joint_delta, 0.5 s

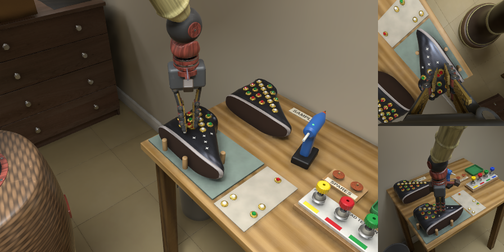R joints -6 23 23 102 -3 29 -59, 570 47 137, 3 -2 -100, -92 39 -4, 19. Torso joints 265. Camera 226 -577 694, 38 68 -63, 88 -48 0

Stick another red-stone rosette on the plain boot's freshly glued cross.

R488502511509502478529496
